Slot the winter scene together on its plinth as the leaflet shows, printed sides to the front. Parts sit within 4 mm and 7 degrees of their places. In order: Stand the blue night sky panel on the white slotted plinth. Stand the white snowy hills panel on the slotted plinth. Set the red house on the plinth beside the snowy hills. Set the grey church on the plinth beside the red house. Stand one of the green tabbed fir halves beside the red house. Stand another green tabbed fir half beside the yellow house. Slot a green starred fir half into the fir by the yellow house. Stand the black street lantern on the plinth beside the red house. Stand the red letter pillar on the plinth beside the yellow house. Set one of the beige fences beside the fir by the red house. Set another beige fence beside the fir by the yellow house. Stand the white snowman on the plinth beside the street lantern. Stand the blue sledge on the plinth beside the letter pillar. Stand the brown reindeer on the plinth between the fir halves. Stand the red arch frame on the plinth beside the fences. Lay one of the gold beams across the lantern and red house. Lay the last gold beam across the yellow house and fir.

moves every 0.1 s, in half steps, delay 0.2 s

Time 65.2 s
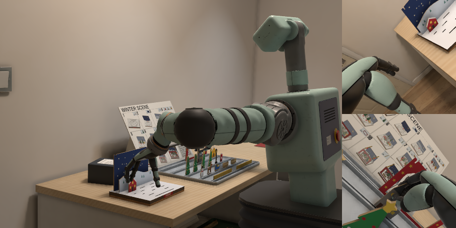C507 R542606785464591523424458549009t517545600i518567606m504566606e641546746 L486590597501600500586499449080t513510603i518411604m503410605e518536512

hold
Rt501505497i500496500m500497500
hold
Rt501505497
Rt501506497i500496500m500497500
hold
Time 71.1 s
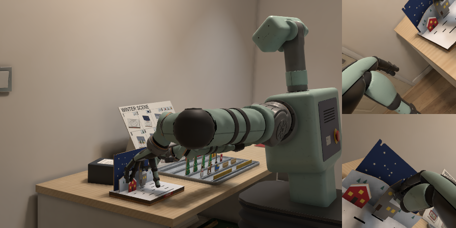C507 R484600669456588520434453559000t519550596i518560607m504561606e568576703 L486591597501600500586499449080t513510603i518411604m503410605e518536512

hold
hold
R502498500
hold
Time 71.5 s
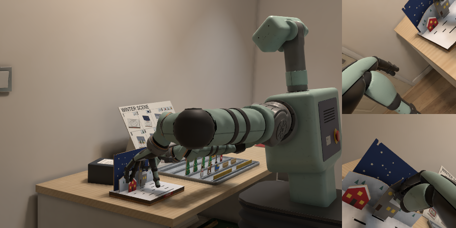C507 R484601669454587520437453561000t519550596i518560607m504561606e569577703 L486591597501600500586499449080t513510603i518411604m503410605e518536512

hold
R502498502500502500500
hold
R502500500
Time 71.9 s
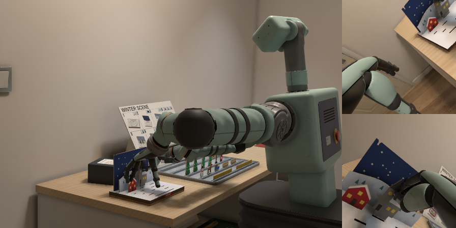C507 R484601669454587520437453561000t519550596i518560607m504561606e569577703 L486591597501600500586499449080t513510603i518411604m503410605e518536512

R504502500
R504502500500500502500
R502502500
R502502500
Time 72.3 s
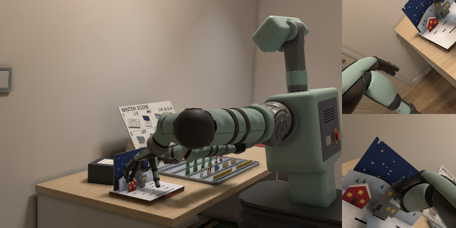C507 R484602669454587520437452562000t519550596i518560607m504561606e569577702 L486591597501600500586499449080t513510603i518411604m503410605e518536512

R502504500
hold
Rt499502499i500498500
R504496500i500499500
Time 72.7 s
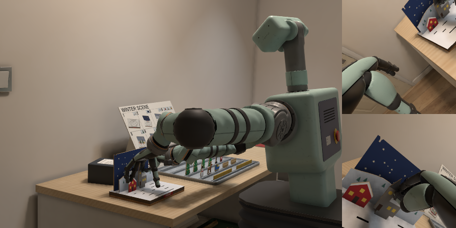C507 R484603669454586520437452562000t519550596i518560607m504561606e569578702 L486591597501600500586499449080t513510603i518411604m503410605e518536512

Rt500502499
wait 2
R504496502
Rt500501500
R504498502e496492504
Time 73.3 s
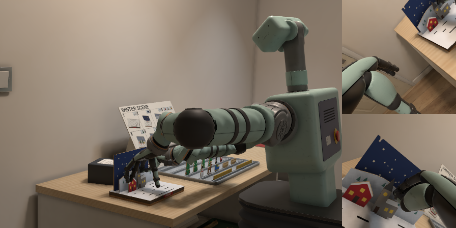C507 R484603669454586520437452562000t518552595i518559607m504561606e569578702 L486591597501600500586499449080t513510603i518411604m503410605e518536512

hold
hold
hold
R506496505495500506500
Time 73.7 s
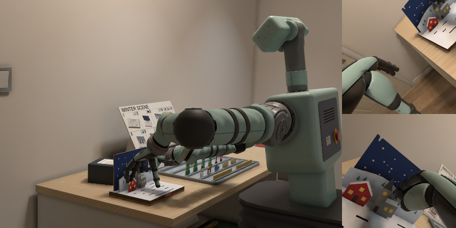C507 R484603669454586520437452562000t518552595i518559607m504561606e569577703 L486591597501600500586499449080t513510603i518411604m503410605e518536512

R509498507489500511500
R511500509486500513500
R511502509486500513500
R507502505
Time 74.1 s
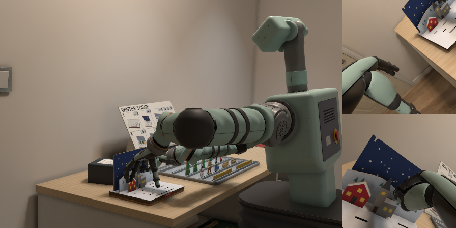C507 R485603670449585514440453565000t518552595i518559607m504561606e571578706 L486591597501600500586499449080t513510603i518411604m503410605e518535512

R504504502
R502504500
R502500500
hold
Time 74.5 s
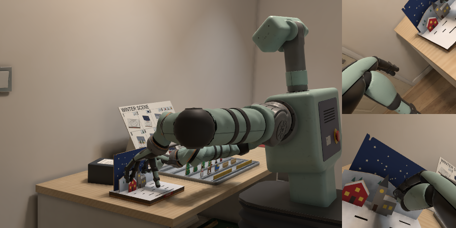C507 R486605671446583512442453566000t518552595i518559607m504561606e573579707 L486591597501600500586499449080t513510603i518411604m503410605e518535512

hold
R506500505493500505500
R509504507489500511500
R509506507489500511500
R509506507489500511500e511502511
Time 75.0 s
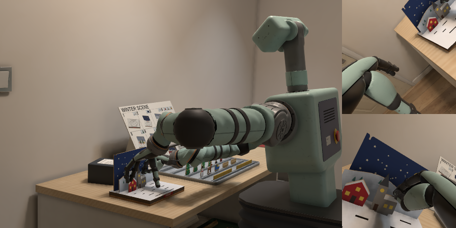C507 R486605671444582509443454568000t518552595i518559607m504561606e575580708 L486591597501600500586499449080t513510603i518411604m503410605e518535512

hold
R504498502498500502500
hold
hold
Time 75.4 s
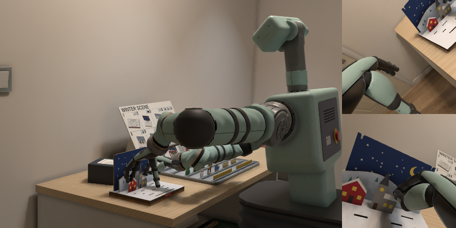C507 R487606672439579504446455571000t518552595i518559607m504561606e576581710 L486591597501600500586499449080t513510603i518411604m503410605e518536512

Rt497495504i500502500m500502500
hold
Rt497494504
Rt498494503i500502500m500502500
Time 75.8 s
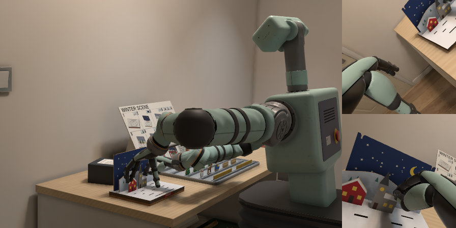C507 R487607672439579504446455571000t516549598i518560607m504562606e576581710 L486591597501600500586499449080t513510603i518411604m503410605e518536512

Rt499494503
Rt499495502m500502500
Rt499496502i500502500m500502500
hold
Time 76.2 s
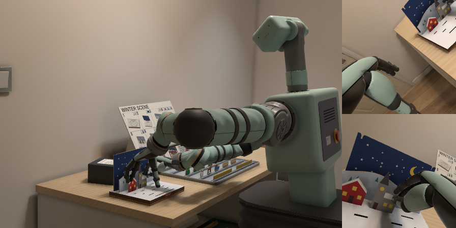C507 R487607672439579504446455571007t515543601i518562607m504564606e576581710 L486591597501600500586499449080t513510603i518411604m503410605e518536512

Rm500502500
Rt500499500i500502500
Rt500499500
hold
R502494500i500502500
R502474500
R502452500
R502428500i500502500e489480505
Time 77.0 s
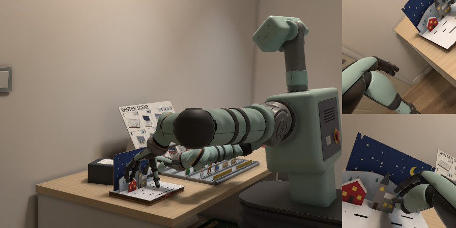C507 R487606672439579504446455571014t514539603i518566607m504567606e576580710 L486591597501600500586499449080t513510603i518411604m503410605e518536512

R502412504e483474508
R496416516e485470512
R488428533i500502500e490464519
R477436558e496452532
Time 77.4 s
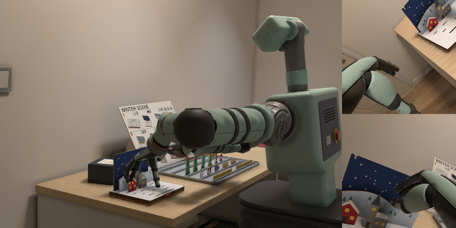C507 R487590673439579504446455571015t514539603i518568607m504567606e574576712 L486591597501600500586499449080t513510603i518411604m503410605e518536512

R469446579e503446543
R468454591502498498500i500501500e509446545
R469458595e513448544
R471466597e516452540
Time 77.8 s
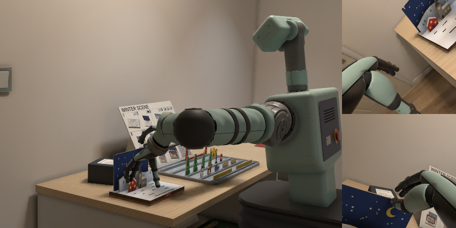C507 R482579684439579504446455571016t514539603i518569607m504567606e574567718 L486591597501600500586499449080t513510603i518411604m503410605e518536512

R473474600500498498500i500501500
R476478604502498498500
R482482607502498498500
R486484607502498498500
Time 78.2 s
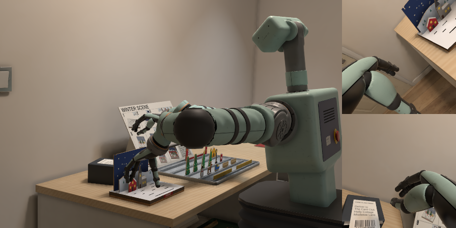C507 R473571709441581504443455569017t514539603i518570607m504567606e578555728 L486591597501600500586499449080t513510603i518411604m503410605e518535512

R490486606502498498500e516468520
R498486606502498498500e516466518
R504484607502498498500
R512484608502496496500
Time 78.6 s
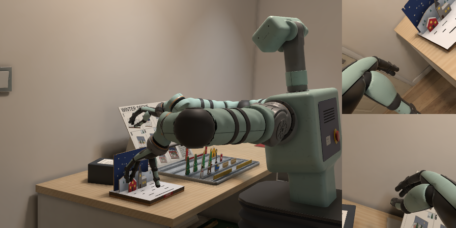C507 R470569732443582504441456568017t514539603i518570607m504567606e582548733 L486591597501600500586499449080t513510603i518411604m503410605e518535512

R520484605504496496500
R528484604504498496500
R537486601502498496500
R545488598502498496500
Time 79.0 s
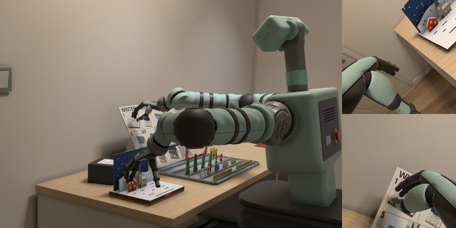C507 R472566756445583505438456565017t514539603i518570607m504567606e586543737 L486591597501600500586499449080t513510603i518411604m503410605e518535512

R554490593504496496500e526478517
R563498586504496496500
R571504583502498496500
R578512575503498494500
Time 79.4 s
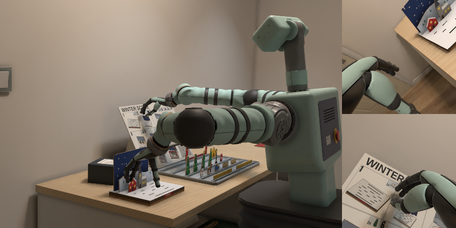C507 R482564777447585505435456562017t514539603i518570607m504567606e594538741 L486591597501600500586499449080t513510603i518411604m503410605e518535512

R583514568503496494500
R588514560502496496500
R592512555502498496500
R595512549502498496500
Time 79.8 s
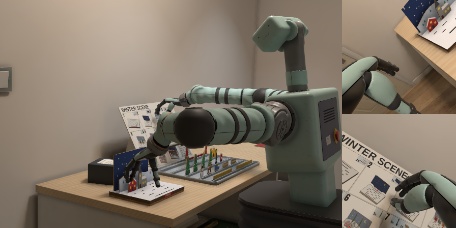C507 R500567794450587506432457560017t514539603i518570607m504567606e606539745 L486591597501600500586499449080t513510603i518411604m503410605e518535512

R596512545
R598512541502498498500
R601516536502498496500
R599524531
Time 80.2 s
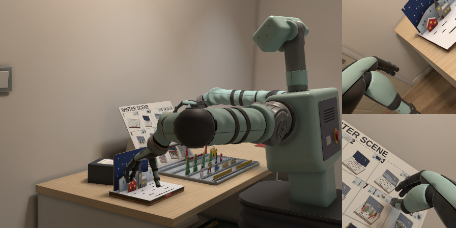C507 R518570804452587506431458559017t514539603i518570607m504567606e617541747 L486590597501600500586499449080t513510603i518411604m503410605e518535512

R598532527500498498500
R594540523500498498500
R592548521500498498500e549522493
R587556518
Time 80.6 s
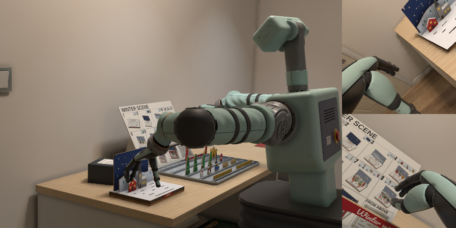C507 R542577812453588507429458557017t514539603i518570607m504567606e635545747 L486590597501600500586499449080t513510603i518411604m503410605e518535512

R577562515
R555564508500500498500
R532562504
R512550499
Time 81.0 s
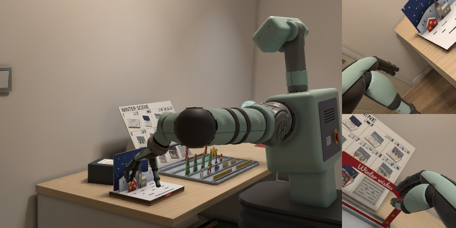C507 R560590816454588507429458557017t514539603i518570607m504567606e643552745 L486590597501600500586499449080t513510603i518411604m503410605e518535512

R504534498
R502516498
hold
hold
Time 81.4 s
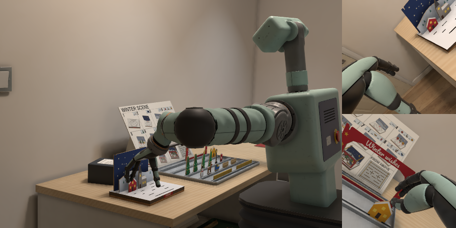C507 R563601816454589507428459556017t514539603i518570607m504567606e642558744 L486590597501600500586499449080t513510603i518411604m503410605e518535512

hold
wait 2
R498496496
hold
hold
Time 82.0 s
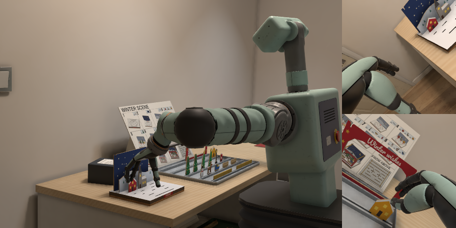C507 R562601816454589507428459557017t514539603i518570607m504567606e642558744 L486590597501600500586499449080t513510603i518411604m503410605e518535512

hold
Rt501504499i500498500m500499500
hold
Rt501503499
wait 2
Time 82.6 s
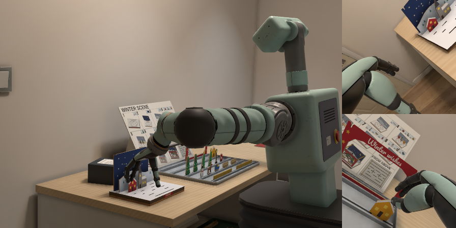C507 R562601816454589507428459557012t515542602i518569607m504566606e642558744 L486590597501600500586499449080t513510603i518411604m503410605e518535512

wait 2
Rt500501500
Rt500501500
hold
Rt500500499
Rt500499500
hold
R498502498500498500500t500501500
R498510498502496500500t500501499
R500520498
R500526498
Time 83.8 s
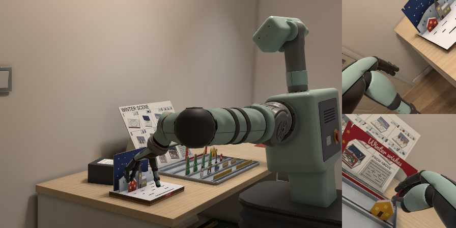C507 R562601816454589506428459556011t515543601i518569607m504566606e642559744 L486590597501600500586499449080t513510603i518411604m503410605e518535512

R500530498t500501500
R502528498t500501499
R502514498
R500502498
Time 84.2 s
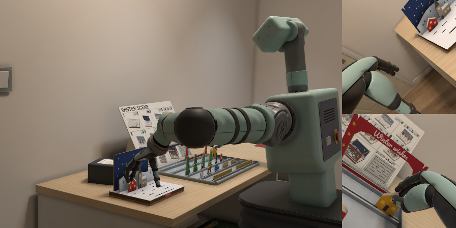C507 R562609816454589506427459555010t515545600i518569607m504566606e638565743 L486590597501600500586499449080t513510603i518411604m503410605e518535512

hold
hold
Rt501506497m500497500
Ri500496500
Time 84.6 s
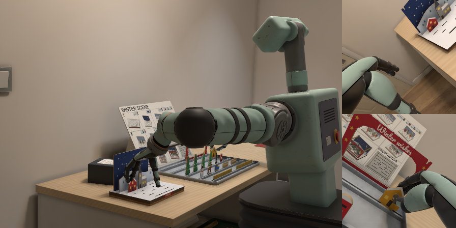C507 R562610816454589507427458555009t515545599i518569607m504566606e638565742 L486590597501600500586499449080t513510603i518411604m503410605e518535512

Rt501506497
Rt501504498m500497500
Rt501502498i500497500
Ri500496500
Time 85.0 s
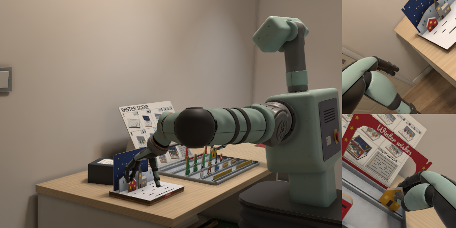C507 R562610816454589507427458555000t516551596i518566607m504563606e638565742 L486590597501600500586499449080t513510603i518411604m503410605e518535512

hold
Rt501503498m499499500
Rt501504497m499499499
hold
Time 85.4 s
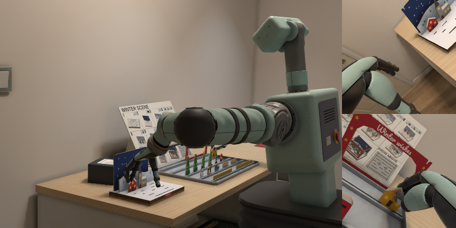C507 R562610816454589507427458555000t517551596i518563607m504561606e638565742 L486590597501600500586499449080t513510603i518411604m503410605e518535512

Rt500504498
hold
R502492498
R502474498
R500450498
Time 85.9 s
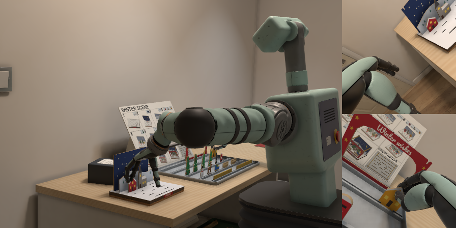C507 R562610816454589507427459555000t517552596i518563607m503562605e638565743 L486590597501600500586499449080t513510603i518411604m503410605e518535512

R491424493e517446512
R481408488t500499500m501499500e515432514
R466404480
R451406472
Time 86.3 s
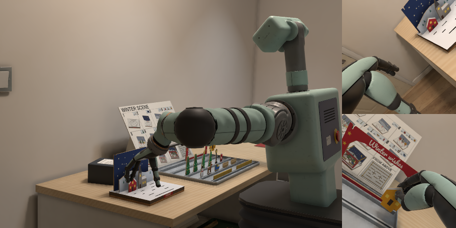C507 R560598816454589507428458555000t517553595i518563607m503561605e641558744 L486590597501600500586499449080t513510603i518411604m503410605e518535512

R443408469m501499500
R442412465t500501500
R438422461t500502499m499500500
R433434456
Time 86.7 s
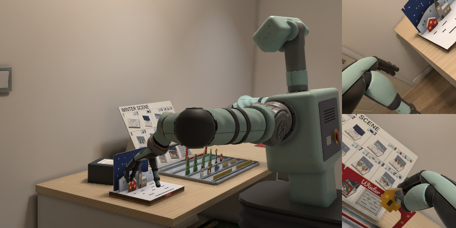C507 R547576809455589507428459555000t517551596i518563607m504561605e640540747 L486591597501600500586499449080t513510603i518411604m503410605e518536512

R423454447
R416474438
R417484432
R420488428
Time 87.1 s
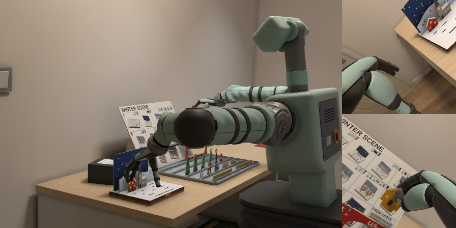C507 R531567798455589507427459555000t517551596i518563607m503561605e632534748 L486590597501600500586499449080t513510603i518411604m503410605e518536512

R424488423
R429488419
R433488416e448506498
R438490410
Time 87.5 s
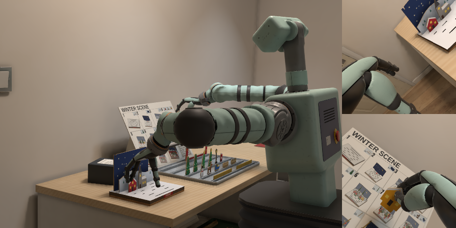C507 R513565782455589507427459555000t517551596i518563607m503561605e622536748 L486590597501600500586499449080t513510603i518411604m503410605e518535512

R444490407
R450488406
R457488402
R461488399
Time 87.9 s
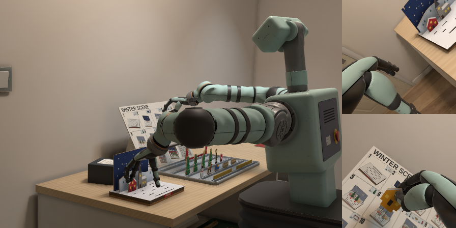C507 R501563764454589507428458555000t517551596i518563607m503561605e614537747 L486591597501600500586499449080t513510603i518411604m503410605e518535512

R469490398
R476490397e449504484
R480490393e450500482
R486490392
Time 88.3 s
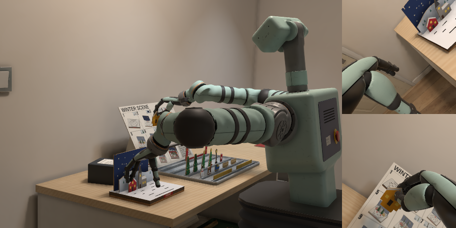C507 R492561739454589507428458555000t517551596i518563607m503561605e601540744 L486591597501600500586499449080t513510603i518411604m503410605e518535512

R492490392
R498492395
R503508402
R504526408e455518473
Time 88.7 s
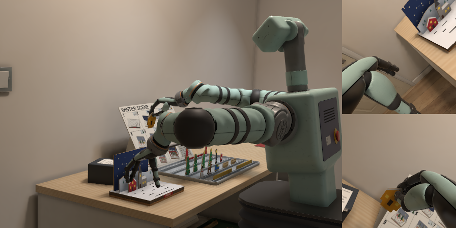C507 R490560715454589507428458555000t517551596i518563607m503561605e590541739 L486591597501600500586499449080t513510603i518411604m503410605e518535512

R508548414
R511566421
R512576427
R513580435e474554465
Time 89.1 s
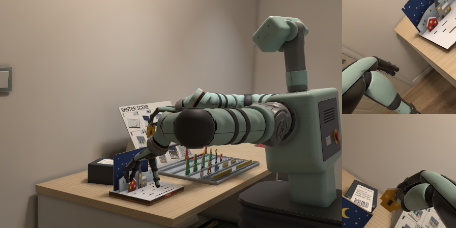C507 R491570696454589507428458555000t517551596i518563607m503561605e581548733 L486591597501600500586499449080t513510603i518411604m503410605e518535512

R512584447e484552468
R511588459e491554473
R508586479e500548480
R505578494e506538487
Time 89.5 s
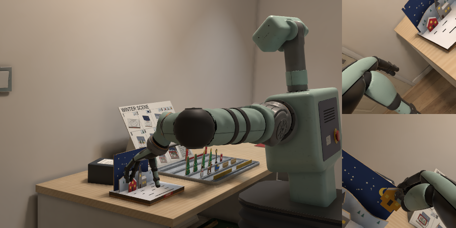C507 R493589684454589507428458555000t517551596i518563607m503561605e578560726 L486591597501600500586499449080t513510603i518411604m503410605e518535512

R502558500e505526491
R504538500e503516494
R504516500
hold
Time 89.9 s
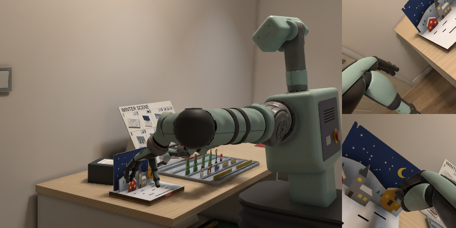C507 R493603683454589507428458555000t517551596i518563607m503561605e579567724 L486591597501600500586499449080t513510603i518411604m503410605e518535512

R502498502
hold
R502496502498500500500
R504496502496496498500
R504496502495490493500
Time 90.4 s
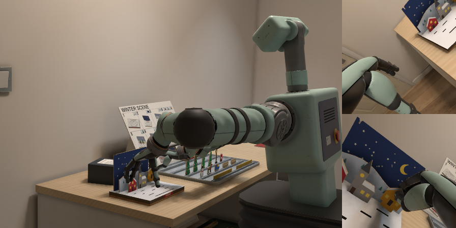C507 R493604683454589507428459555000t517551596i518563607m503561605e579567724 L486591597501600500586499449080t513510603i518411604m503410605e518535512

R504496502495488493500
R502496502494490495500
R502496502494490495500
R502496500495490493500
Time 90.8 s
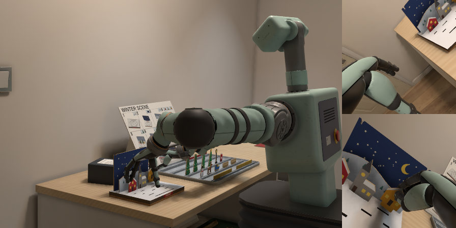C507 R493604683458591501422463551000t517551596i518563607m503561605e580563727 L486591597501600500586499449080t513510603i518411604m503410605e518535512

R504496502494492495500
R504496502496494496500
R502496502496494496500
R502496502496494498500
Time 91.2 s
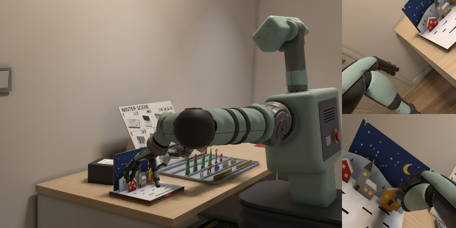C507 R493604683462592494418469548000t517551596i518563607m503561605e581561729 L486591597501600500586499449080t513510603i518411604m503410605e518535512

hold
hold
hold
hold
